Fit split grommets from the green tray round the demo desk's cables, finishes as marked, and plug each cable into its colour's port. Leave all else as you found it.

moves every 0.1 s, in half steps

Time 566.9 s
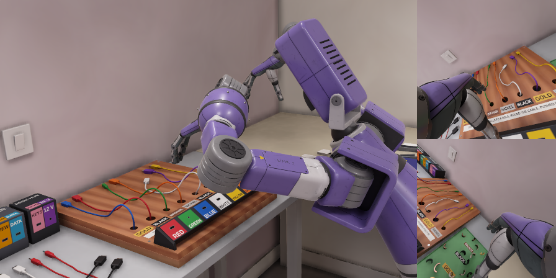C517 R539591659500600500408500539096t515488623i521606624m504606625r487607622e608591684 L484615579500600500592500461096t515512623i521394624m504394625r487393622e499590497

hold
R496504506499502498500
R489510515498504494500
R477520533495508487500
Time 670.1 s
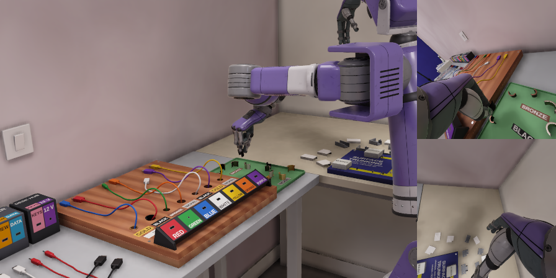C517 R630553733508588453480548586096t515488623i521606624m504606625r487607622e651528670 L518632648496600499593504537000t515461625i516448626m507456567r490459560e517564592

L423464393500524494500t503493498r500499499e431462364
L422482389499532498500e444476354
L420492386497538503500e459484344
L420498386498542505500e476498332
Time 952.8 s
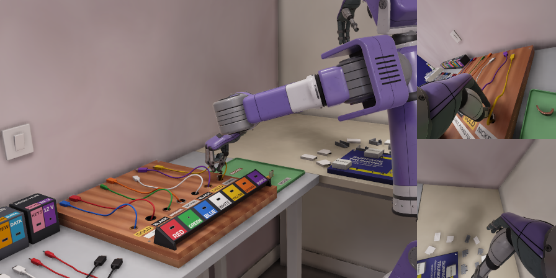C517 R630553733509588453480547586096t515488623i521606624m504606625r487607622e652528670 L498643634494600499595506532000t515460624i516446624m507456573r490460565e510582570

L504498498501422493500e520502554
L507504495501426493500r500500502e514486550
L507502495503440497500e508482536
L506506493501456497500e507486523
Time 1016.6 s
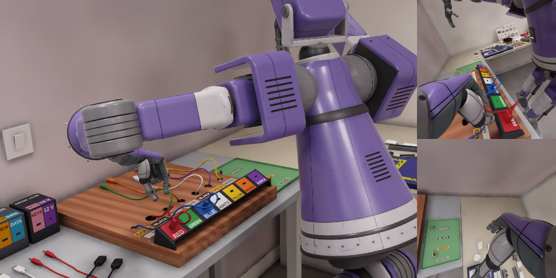C517 R563553691508588453480547586096t515488623i521606624m504606625r487607622e585527629 L460620541527595486439505421011t515472624i516435625m506457574r490460566e450558463

L446464589520506528500t500497499i500504499r500501500
L438486601525506533500t501491498i501509498m500500497r500500498
L436504607526506537500t500499500i500501500m500500501r500499500
L435512611529508538500t500496499i500503499m500500499r500499499
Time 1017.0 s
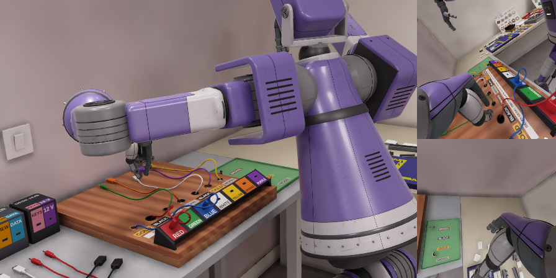C517 R563553692508588453480547586096t515488623i521606624m504606625r487607622e585527629 L446616563503600502435504424001t516465623i516442624m506457572r490460565e443561475

L433512610530508537500t499506502i499493502m500500502r500500502e473514565
L433514610530506537500e479512565
L435518605530506535500e483512563
L438526601526506532500
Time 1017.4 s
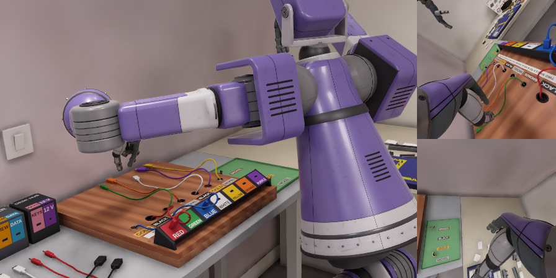C517 R563553692508588453480547586096t515488623i521606624m504606625r487607622e585527629 L431619587479595524430502429010t515471625i515436626m506457574r490460566e438564490

L439534594524504527500
L446544583520502522500
L451552574517502519500
L454556571513502516500
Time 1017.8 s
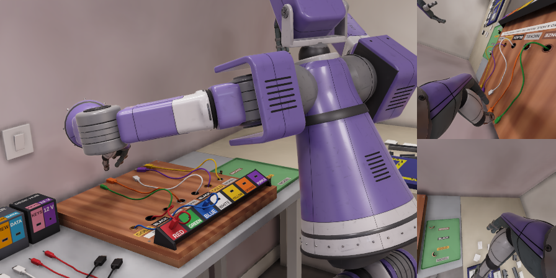C517 R563553692508588453480547586096t515488623i521606624m504606625r487607622e585527629 L419627607465585538428501431010t515471625i515435626m506457574r490460566e437571505

L457558568512502514500
L459556562512502513500e515540572
L464550554509502511500
L473538539506500508500
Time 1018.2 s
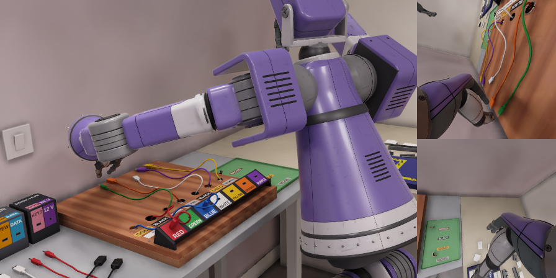C517 R563553692508588453480547586096t515488623i521606624m504606625r487607622e585527629 L410637621458579545426500432010t515471625i515435626m506457574r490460566e440580520

L484526524504500505500
L493512509
L498506501
hold
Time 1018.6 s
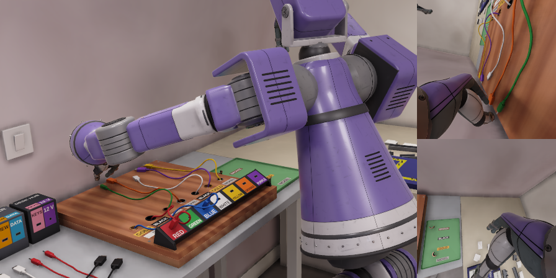C517 R563553692508588453480547586096t515488623i521606624m504606625r487607622e585527629 L408640625457577547426500432010t515471625i515435626m506457574r490460566e442583525

hold
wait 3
L499502498
hold
hold
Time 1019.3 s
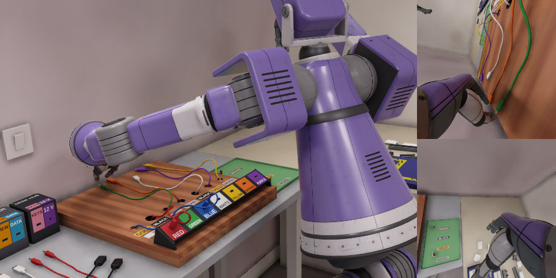C517 R563553692508588453480547586096t515488623i521606624m504606625r487607622e585527629 L408641624457577547426500432010t515471625i515435626m506457574r490460566e442583525

hold
L500504500
L501510502
L501522502501500502500
L501530502
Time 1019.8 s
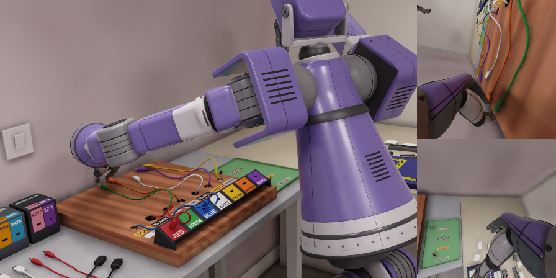C517 R563553692508588453480547586096t515488623i521606624m504606625r487607622e585527629 L408643624456577547426500432010t515471625i515435626m506457574r490460566e443584525

L501530502
L501522502502500499500
L500516500
L500510500
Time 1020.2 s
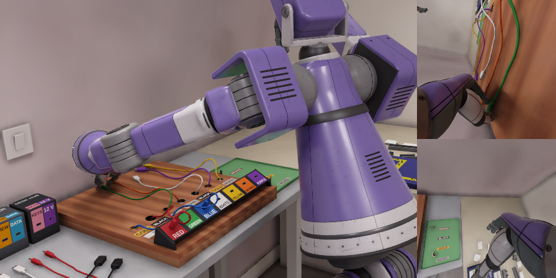C517 R563553692508588453480547586096t515488623i521606624m504606625r487607622e585527629 L408648625457577548426500432010t515471625i515435626m506457574r490460566e444588527

hold
hold
Lt500496500i500504500
Lt500493500i500506500
Li501506500
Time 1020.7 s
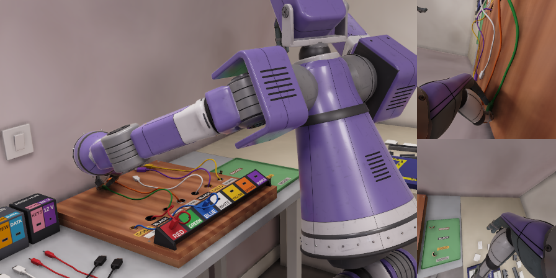C517 R563553692508588453480547586096t515488623i521606624m504606625r487607622e585527629 L408649625457576548426500432006t514468625i515437626m506457574r490460566e445588527

Lt501494500i501508500
Lt500494500i501508500
Lt501498499i501505499
Lt501490496i502512495m500500499r500500498
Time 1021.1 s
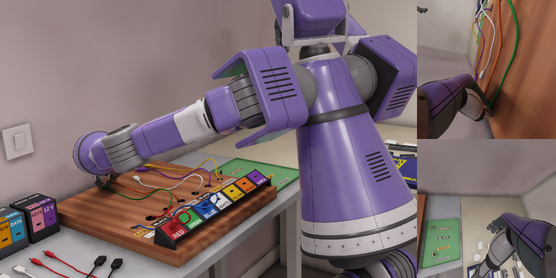C517 R563553691508588453480547586096t515488623i521606624m504606625r487607622e585527629 L408648625457576548426501432001t515465625i515441627m506457574r490460566e445588527

Lt502481492i503519491m500500497r500500497
Lt503475490i505524488r500500497
Lt503477491m500500497r500500497
Lm500500497r500500497
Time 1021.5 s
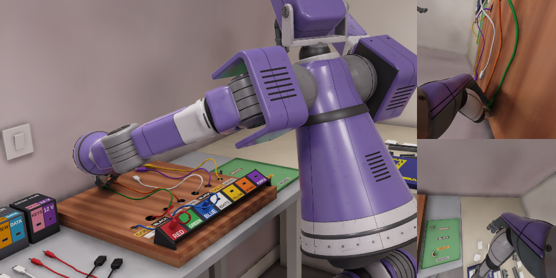C517 R563553692508588453480547586096t515488623i521606624m504606625r487607622e585527629 L408648625457576548426501432000t515463624i516442626m506457571r490460563e445588527

Lm500500497r500500497
L499500498m500500497r500500497
L501494497
L503482497m500500497r500499497
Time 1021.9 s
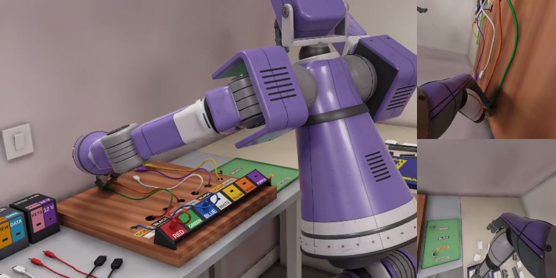C517 R563553692508588453480547586096t515488623i521606624m504606625r487607622e585527629 L408648624457576548426500432000t515463624i516442626m506456568r490460559e444588526

L507466495t502484494i503517493m500500497
L510456492t501490497i502512496m500500497r500499498
L510462494m500500497r500499499e485470478
L507474495i502512496m500499498r500499499
